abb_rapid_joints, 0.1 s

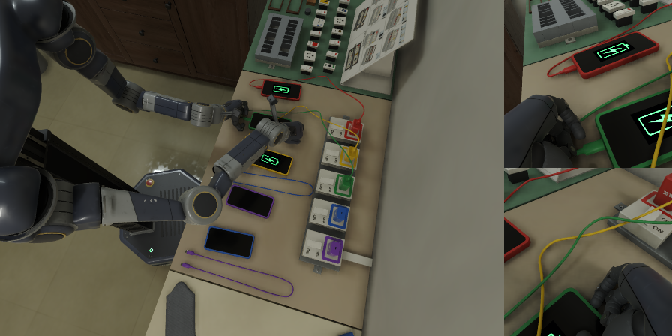R joints -5 61 -75 36 56 -39 53, 632 99 1, -15 43 -89, 99 1 -16, 16, tips 20 26 104, 17 72 108, 6 44 72, -10 41 64, -21 39 58. L joints 43 10 -73 94 -30 -80 107, 493 166 -4, 39 -17 -91, -40 -92 0, 20, tips 18 -22 106, 17 -72 107, 6 -43 74, -10 -40 66, -22 -40 58. Torso joints 578. Base. Camera 467 -386 920, 2 36 -93, 99 -15 -4
T_ROB_R: MoveAbsJ [-4.7,60.6,-74.6,36.0,56.4,-39.0,52.9], vmax, fine, tool0;
T_ROB_R: g_MoveTo 16.2;
T_ROB_R: Set_thumb [19.7,26.5,103.7];
T_ROB_R: Set_index [16.8,71.6,107.7];
T_ROB_R: Set_middle [6.4,43.7,71.9];
T_ROB_R: Set_ring [-9.9,40.8,63.8];
T_ROB_R: Set_little [-21.1,39.2,57.6];
T_ROB_L: MoveAbsJ [43.0,10.5,-72.7,93.9,-30.1,-80.0,106.7], vmax, fine, tool0;
T_ROB_L: g_MoveTo 20.4;
T_ROB_L: Set_thumb [18.2,-21.8,105.9];
T_ROB_L: Set_index [16.8,-71.6,106.6];
T_ROB_L: Set_middle [6.3,-42.9,74.0];
T_ROB_L: Set_ring [-10.0,-40.3,65.5];
T_ROB_L: Set_little [-21.6,-39.5,57.8];
Set_torso [577.6];
Set_base [0.0,0.0,0.0];

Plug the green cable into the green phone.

T_ROB_R: MoveAbsJ [-5.3,60.1,-74.6,35.2,56.8,-38.7,52.2], vmax, fine, tool0;
T_ROB_R: g_MoveTo 18.0;
T_ROB_R: Set_thumb [17.3,23.6,106.1];
T_ROB_R: Set_index [17.3,69.0,107.7];
T_ROB_R: Set_middle [6.4,43.8,71.5];
T_ROB_R: Set_ring [-10.0,40.8,64.0];
T_ROB_R: Set_little [-20.8,39.7,57.1];
T_ROB_L: MoveAbsJ [42.8,10.7,-72.6,93.0,-29.6,-79.8,107.1], vmax, fine, tool0;
T_ROB_L: g_MoveTo 25.4;
T_ROB_L: Set_thumb [16.2,-20.9,105.9];
T_ROB_L: Set_index [16.8,-71.6,107.6];
T_ROB_L: Set_middle [6.1,-43.9,74.1];
T_ROB_L: Set_ring [-10.0,-40.3,65.6];
T_ROB_L: Set_little [-21.3,-39.6,58.3];
Set_torso [576.7];
Set_base [0.1,0.0,0.0];
